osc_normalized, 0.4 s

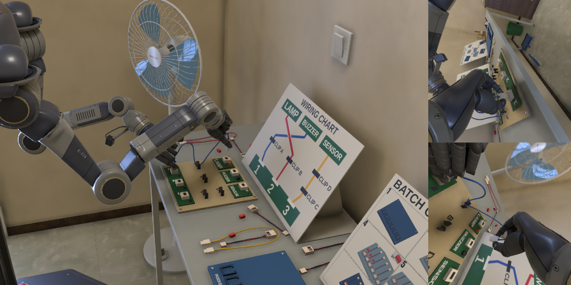R 627 -51 118, 58 -1 -81, 1 100 0, 3, tips 15 33 125, 16 58 126, 6 44 65, -10 42 58, -22 41 53. L 470 -5 43, 66 -4 -75, -4 100 -9, 3, tips 14 -34 124, 16 -59 126, 7 -45 65, -10 -43 58, -22 -41 52. Base. Camera 210 -1248 814, 26 84 -48, 96 -30 1

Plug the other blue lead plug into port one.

[0.000, 0.000, 0.000, 0.000, 0.000, 0.000, 1.00, 0.000, 0.000, 0.000, 0.000, 0.000, 0.000, 0.000, 0.000, 0.000, 0.000, 0.000, 0.000, 0.000, 0.000, 0.000, -0.004, 0.004, -0.015, -0.052, 0.000, 0.056, 0.99, 0.009, -0.037, -0.016, 0.006, 0.030, -0.014, 0.000, -0.001, -0.006, 0.001, -0.002, -0.006, -0.004, -0.007, -0.008, 0.000, 0.000, 0.000]
